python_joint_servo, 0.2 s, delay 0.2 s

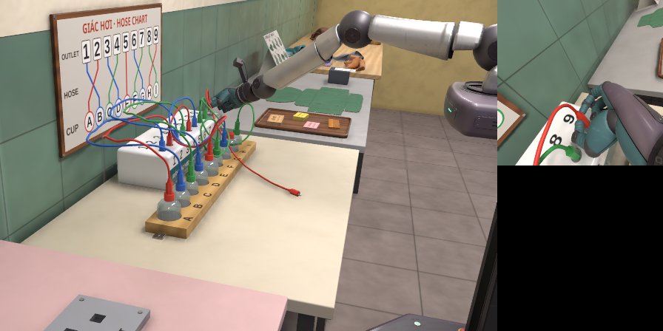R joints 11 88 -15 39 43 -10 50, 871 -245 131, 82 21 -53, 22 -97 -4, 3, tips 16 34 107, 18 58 107, 6 46 63, -10 44 55, -22 42 50. Torso joints 792. Base. Camera 368 1385 566, 19 -92 -35, -97 -23 6
arm.servo_j([0.196, 1.544, -0.268, 0.678, 0.755, -0.182, 0.867])
arm.gripper.move(0.003)
arm.move_thumb(0.016, 0.034, 0.107)
arm.move_index(0.018, 0.058, 0.107)
arm.move_middle(0.006, 0.046, 0.063)
arm.move_ring(-0.010, 0.044, 0.055)
arm.move_little(-0.022, 0.042, 0.050)
torso.move(0.792)
base.move(0.000, 0.000, 0.000)

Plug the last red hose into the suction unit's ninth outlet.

arm.servo_j([0.176, 1.575, -0.343, 0.635, 0.817, -0.152, 0.822])
arm.gripper.move(0.000)
arm.move_thumb(0.018, 0.044, 0.103)
arm.move_index(0.020, 0.048, 0.101)
arm.move_little(-0.021, 0.041, 0.051)
